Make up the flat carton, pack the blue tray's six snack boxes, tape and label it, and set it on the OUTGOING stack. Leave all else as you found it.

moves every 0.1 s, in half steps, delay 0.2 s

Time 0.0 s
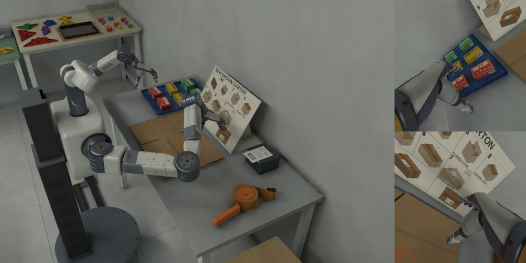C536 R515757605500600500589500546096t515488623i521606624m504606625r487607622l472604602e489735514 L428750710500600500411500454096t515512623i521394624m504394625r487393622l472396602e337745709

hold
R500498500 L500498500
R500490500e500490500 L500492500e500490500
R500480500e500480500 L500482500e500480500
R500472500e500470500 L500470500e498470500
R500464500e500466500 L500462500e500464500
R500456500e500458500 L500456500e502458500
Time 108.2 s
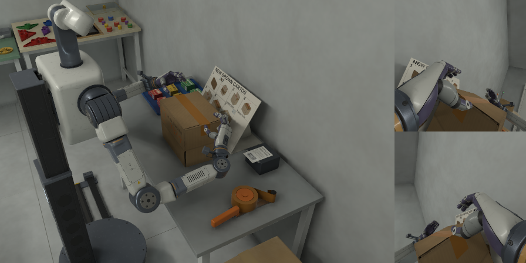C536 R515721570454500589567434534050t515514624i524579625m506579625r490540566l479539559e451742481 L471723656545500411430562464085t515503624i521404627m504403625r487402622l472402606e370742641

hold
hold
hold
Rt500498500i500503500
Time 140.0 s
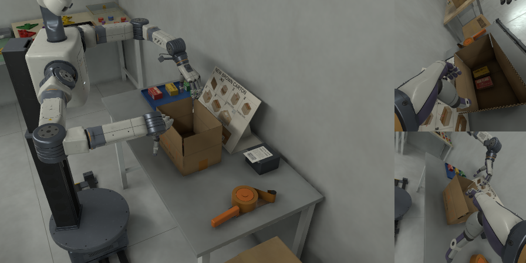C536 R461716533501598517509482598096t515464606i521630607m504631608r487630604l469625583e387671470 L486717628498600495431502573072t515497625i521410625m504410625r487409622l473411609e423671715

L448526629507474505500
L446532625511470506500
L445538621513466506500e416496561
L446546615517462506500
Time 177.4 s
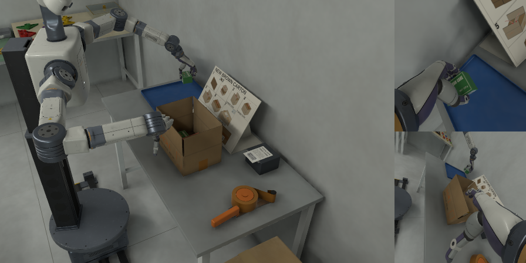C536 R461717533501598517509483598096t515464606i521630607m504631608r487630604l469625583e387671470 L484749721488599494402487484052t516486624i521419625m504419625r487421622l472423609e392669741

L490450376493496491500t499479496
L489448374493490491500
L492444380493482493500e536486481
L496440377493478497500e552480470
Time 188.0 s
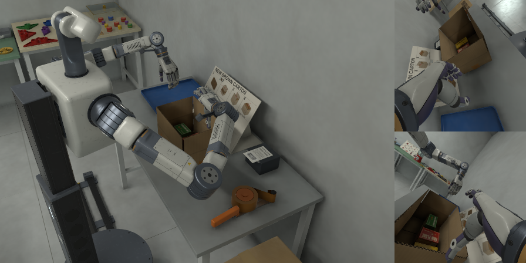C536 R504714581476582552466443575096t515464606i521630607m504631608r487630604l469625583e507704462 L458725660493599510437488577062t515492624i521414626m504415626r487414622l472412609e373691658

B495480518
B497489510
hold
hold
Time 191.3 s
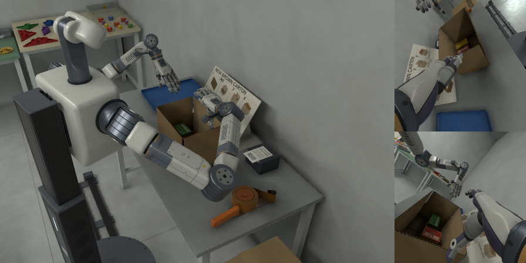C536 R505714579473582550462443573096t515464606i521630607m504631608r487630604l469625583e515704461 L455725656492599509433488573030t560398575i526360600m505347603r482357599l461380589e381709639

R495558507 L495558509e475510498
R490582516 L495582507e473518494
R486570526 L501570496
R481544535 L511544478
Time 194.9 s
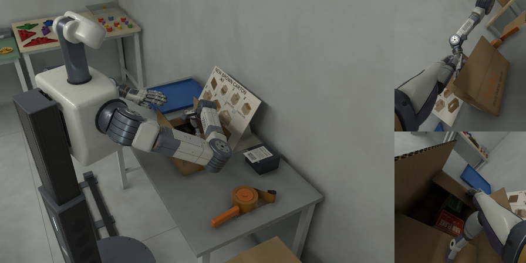C536 R493757604498600504454495589096t514463605i521630607m504631608r487630604l469625583e515708501 L444736610561579499425558533029t556396574i527357597m504347602r482355597l460377585e326737594

R502524500m500496502 L538560470513496466500
R502526500t499501501m499496503 L540554482514498472500
Rt500501501m499495503 L525532492
R502512498496500499500
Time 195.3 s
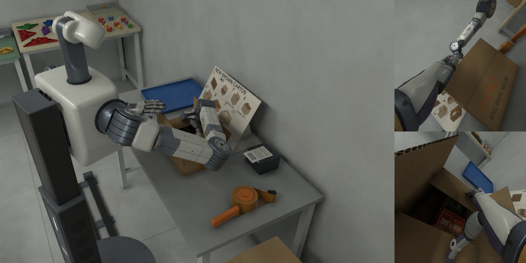C536 R493759604500600502454498589096t515463605i521629607m504632607r487630604l469625583e514708502 L451746604578563505440572535029t556396574i527357597m504347602r482355597l460377585e329743575

Rt500501501m499495504
Ri500500499
hold
L502502500
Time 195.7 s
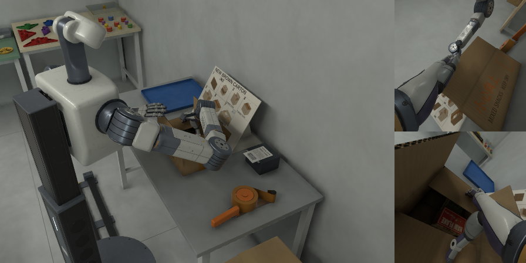C536 R493759604500600501454499589096t515463606i521629607m504632608r487630604l469625583e514708502 L452747604579561506441572536029t556396574i527357597m504347602r482355597l460377585e330743574

R502510500i500501500m500494503 L509514505502500498500
L518528510503500493500
Rm499493503 L529528516
L535520519502500498500
L538514523
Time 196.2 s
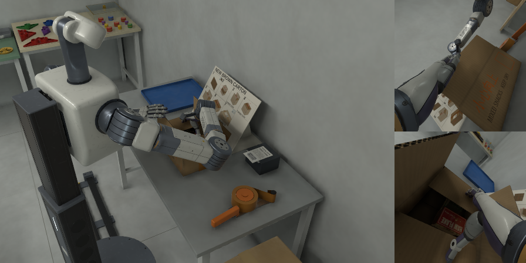C536 R493759604500600501454499589096t515463606i521630607m504632608r487630604l469625583e514708502 L454751605580559506443574537030t556396574i527356596m504347602r482355597l460377585e334745573

L540516522
Rt501501501m500494504 L540520522501500504500i500504505
L539524520499500506500
L539528520
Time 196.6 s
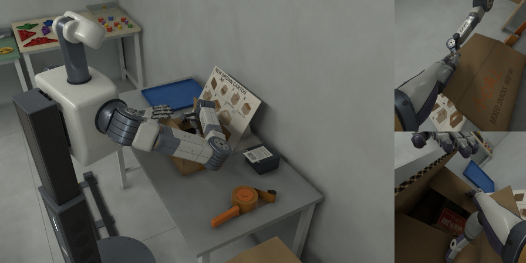C536 R493759604500600501454499589096t515463606i521630607m504631608r487630604l469625583e514708502 L462753609581558506444574537032t556396574i527353592m504346601r482355597l460377585e341747577

Rm500493503 L537530519497498508500i499505507
L526522512i499506507
R502506498
R506474499 L505508503501498506500i500506507
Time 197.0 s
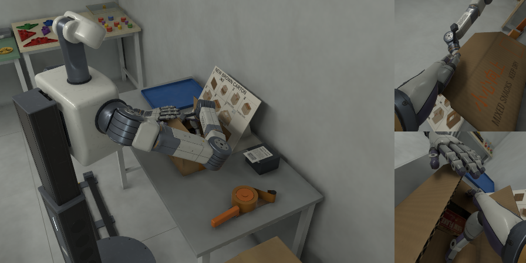C536 R493759604500600501454499589096t515463606i521630607m504630608r487630604l469625583e514708502 L468757612580560505443573536032t556396574i527353592m504346601r482355597l460377585e348748580

R511428504m500495503 L503510504499498508500i500508509
R515394508m500497502 L503510504497498508500
R515386508m500503499 L503510504498498510500i500509510
R514396488t500499500m500505498 L503512504496500513500
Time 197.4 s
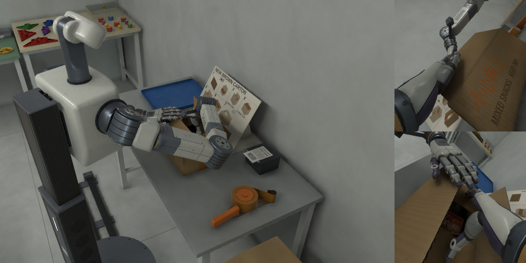C536 R494750604500600500454500589096t516464606i521630607m504625611r487630604l469625583e517703503 L469758613579562505441572535031t556396574i527354594m504346602r482355597l460377585e348748581

R513408462m500505497 L503514504496500515500i500509510
R509442426e525468434 L502516502494498515500i500509509
R505474400 L502516500492498517500
R503498384 L500518500493500519500i499509508
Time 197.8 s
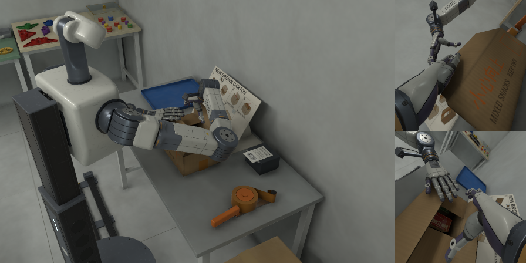C536 R497730599501600501454500589096t516463607i521630607m504630609r487630604l469625583e521695497 L469760613574567502436570533030t556396574i527356596m504347602r482355597l460377585e348748584

R503504384 L500518502493500519500
R501506387 L500518502492500517500i500508507
R502506389 L500518502492500517500i500506506
R502508389 L498518502494500517500i500505506
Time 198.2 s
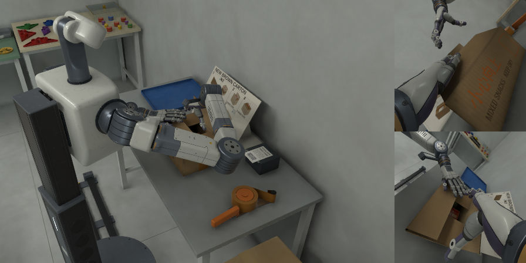C536 R497728576501600501454500589096t516463607i521630607m504630608r487630604l469625583e522693473 L469762613567575498429564529029t556396574i526359598m504347602r482355597l460377585e348747588

R502510389 L498518502493500519500
R502520415 L498518500494498517500
R501532453 L498516500494498515500
R502542484 L498518500496500513500i500505505
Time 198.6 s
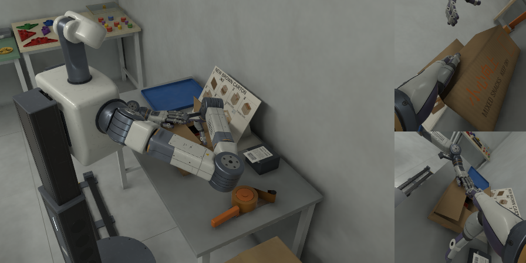C536 R497730553501600501454500589096t516463607i521630607m504630608r487630604l469625583e517687450 L469765613558581494423558526029t556396574i527358599m504347602r482355597l460377585e350746591

R502546498 L498518502496500513500i501504504
R502548502 L498518500496500513500
R500546500 L496516499496500511500
R500548500 L496518499496500511500i500504504
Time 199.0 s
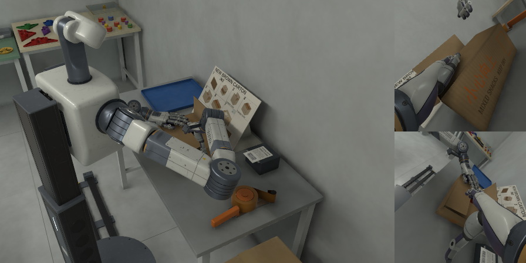C536 R497738550500600500454500589096t516463607i521630607m504630608r487630604l469625583e516689448 L468768613552585491419553524029t556396574i527358599m504347602r482355597l460377585e351746593

R500548500 L496518499496500513500i500503504
R500546502 L496518499498500512500i500504504
R500546502e499510504 L496516499498500510500t499500500i500504504
R500548500 L498518498496500511500t499500501
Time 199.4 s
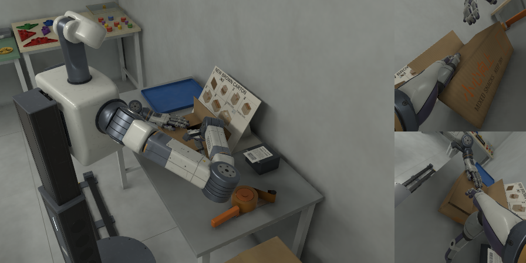C536 R497748549500600500454500589096t516463607i521630607m504630608r487630604l469625583e515692448 L468770612547588488415548522030t556396574i527357597m504347602r482355597l460377585e351746594

R502546500 L498522498496500511500t499500501
R502532500 L498520498498500510500t501500501i500504504
R502514502 Lt499500501
L500518502t499500501
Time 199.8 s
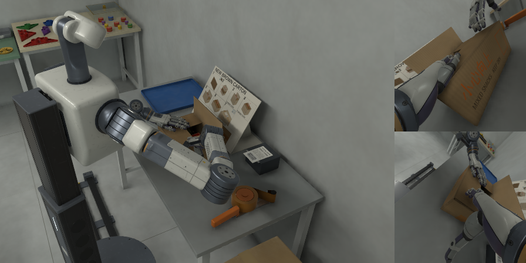C536 R497757549500600500454500589096t516463607i521630607m504630608r487630604l469625583e514694449 L467771612543589485413545520030t555396574i527356596m504347602r482355597l460377585e352745595

Lt500500501r500501501
Rm500499502 Lt499500501
L500502502t500500501
L502458502t499500501i500506506r500501501
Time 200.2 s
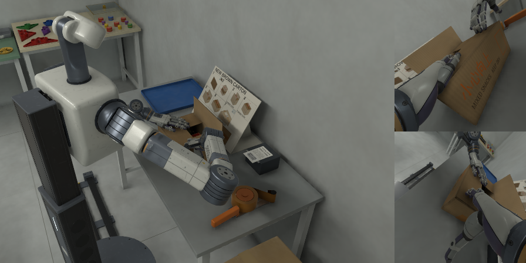C536 R497758549500600501454499589096t516463607i521630607m504631607r487630604l469625583e514694449 L467771612542590485413544520030t556396574i527356596m504347602r482355597l460377585e352745595

L507412503t500500501
Rm499499502 L508382503501500504500t499500500i500500501
L510382497497498508500i500497497e536488541
L519392491491494520500i500496496e563488543
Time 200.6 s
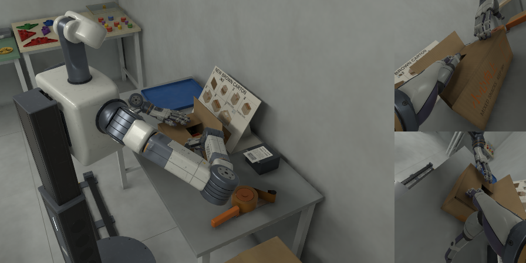C536 R497758550500600502454498589096t516463607i521630607m505631608r487630604l469625583e514694449 L468754612539591486411541520028t555396575i527360600m504347602r482356598l460377585e354744600

Rm499498502 L530404485488488528500r500499500
L536418485487486532500t501500500
L547430487485488535500
L566446494483492537500
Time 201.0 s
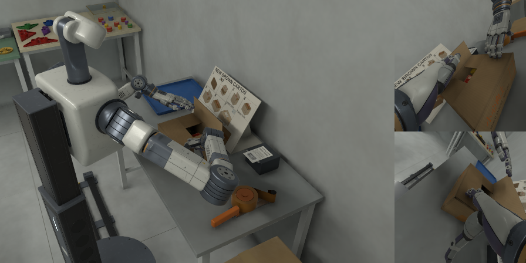C536 R497757550500600502454498589096t516463607i521630607m505631608r487630604l469625583e514694449 L473735609522596481404524510030t556396575i527357597m504347602r482355597l460377585e370740609

L585464502481496537500
Rm499498502 L600482505481498535500e623426536
L588506505482500531500e585424542
L540542500489500522500e526462528
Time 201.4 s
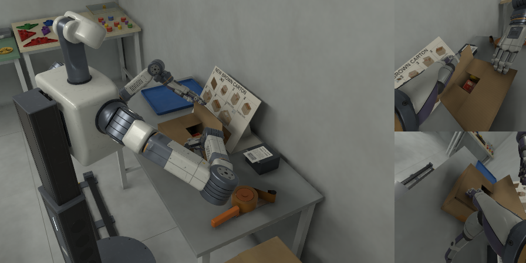C536 R497757550500600502454498589096t516463607i521630607m504631608r487630604l469625583e514694449 L487728608500595470400502506030t556396575i527357597m504347602r482355598l460377585e396728617

R500506500496500499500m498497502 L491566493495498509500e474512504
L459560482503498493500
L451546473508500483500
L457544466511500478500r500503503
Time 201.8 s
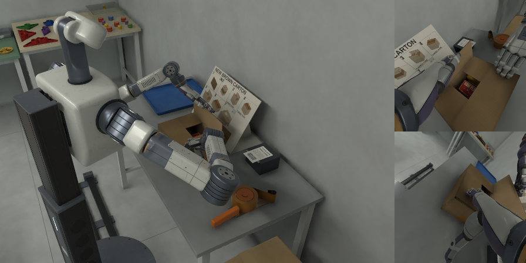C536 R497758550500600502454498589096t516463607i521630607m504630608r487630604l469625583e514694449 L488738606495594467400496505031t556396575i528354593m504347602r482355597l460377585e395727620

L464552459515500476500
L473558453518502471500i500504505r501502502
L479560455518502469500i500505506r501499498
L481564466514502474500i501506507
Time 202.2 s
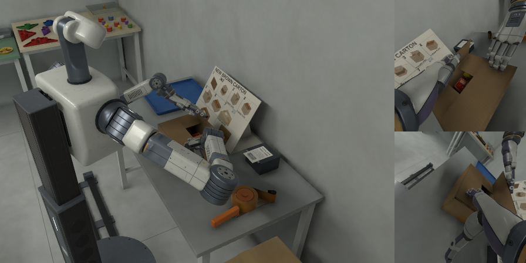C536 R497758550500600502454498589096t516463607i521630607m504630608r487630604l469625583e514694449 L483747599515596477401516505031t556396575i525354593m504346602r482357599l460377585e379737614

L478570477513502478500i502506507r500498498
L478572485513504480500i503506507
L480574489512502484500i503506507
L487572492508502489500i503506507
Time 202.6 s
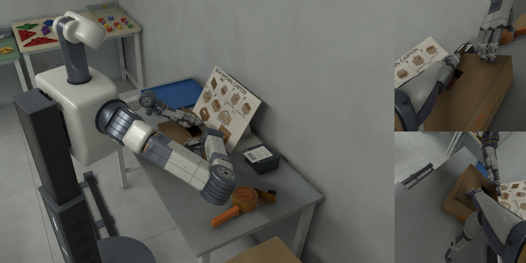C536 R497758550500600502454498589096t516463607i521630607m504631608r487630604l469625583e514694449 L480758595530594484405531507031t556396575i525355595m504347602r483354597l460377585e364742605

L491570493507502493500i503507507
L493568497507502495500r500501500
R503494495 L495558497505502495500
R508464487 L495540497i501505505m500501501
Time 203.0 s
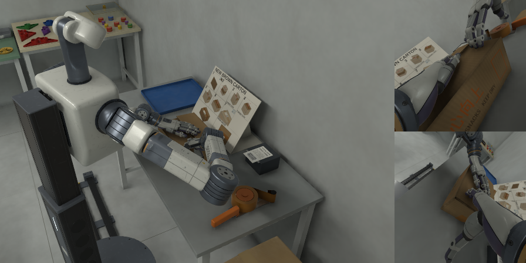C536 R497757550500600502454498589096t516463607i521630607m504631608r487630604l469625583e514694449 L478771594540591489409541509031t556396575i527357596m504344600r482353595l460376584e357744601

R515436480 L493532497i501506507r500502502
R517422477m501501499 Lm501503503l501503504
R513434480 Lm501504504r500502503
R507462491 Lt500501501i501507508m501505505l501504505
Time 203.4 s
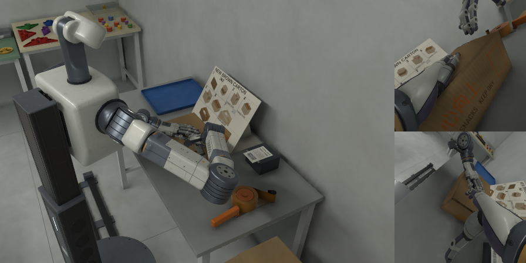C536 R500745545501600501454500589096t516463607i521630607m503629609r487630604l469625583e514688445 L478771594543590489410543509031t556396574i527356596m504344599r482352593l460375582e355744601

Lm501504504r500503504
R502500502 Lr500504505
Lt501501502m500503504r500505506l500504505
Lt500501502r500505506l500505505
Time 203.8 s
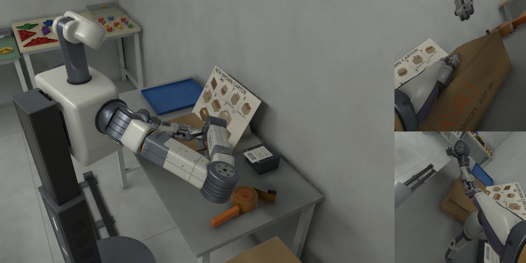C536 R500742544500600500454500589096t516463607i521630607m504630609r487630604l469625583e514686443 L479771594543590489410544509030t554395574i527356596m505345599r482353594l460375583e355744601

Lt500501502r500505507l500505505
Lt501501501m501505506r500506507l501505505
R505502503 Lm501505506l501505506
Lm501505507r500507507
Lm501506507r500506507l501505506
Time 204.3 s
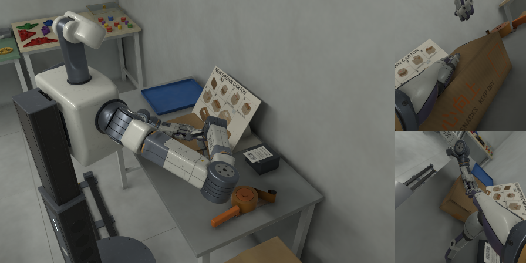C536 R500742544500600500454500589096t516463607i521630607m504630609r487630604l469625583e514686443 L479771594543590490411544509030t555396574i527356597m504345600r482354596l460376584e355744601

R502502502 Lt502501501r501507508
Lm501507507
Lm501506506r501506507l501505506
Rt500502501i500498502 Lt502501501i501506505
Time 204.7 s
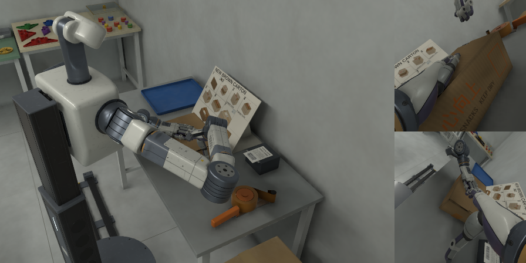C536 R500742545500600500454500589096t516463607i521630607m504630609r487630604l469625583e514686443 L479771594544589490411544509030t556396575i527357597m504346601r482354596l460377585e355744601

Rt500507507i501491509m501495505r500484508l500496504
Rt500515512i502485513m502487511r500444508l502472520 Lt502502501r500505505l501504504
Rt500520514i502477515m502480514r502417479l507432513 Lt501501501r501505506
Rt501517510i502487508m502483511r502432459l509421480 Lt500501501m501506507r501505505
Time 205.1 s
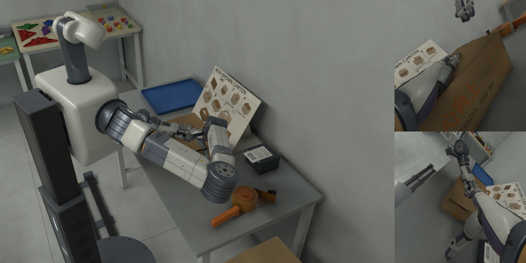C536 R500742545500600500454500589096t515470613i522623615m505625614r487608613l470617592e514686443 L479771594544589490411545509030t558397574i527358597m504346601r482354597l460377585e355744601

Ri501490504m501488506r503468457l506446459 Lt499500501i501505506r501506506l501506506
Rt499505502l502483465
Ri500498501m500498501r501499492l501499485 Lt498500501r501507507
Rl501500495 Lm501505506r501507507
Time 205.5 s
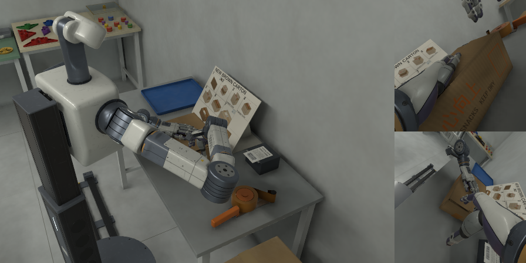C536 R500742545500600500454500589096t516487623i524606624m506607625r490541569l478539565e514686443 L479771594544589490411545509030t557397574i527357597m504346602r482354597l460377585e355744601

R506504501t500503501i500495501m500496500r500500499l501500497 Lr501507507
R536526487508508489500t500511501i500485501m500488500r500500499 Lm501506506
R574556469518518473500t500512501i500486501m500488500 Lt499500501i501505505m501508508r501507508
R593572446525522462500t500512500i500488500m500488500 Lm500507507
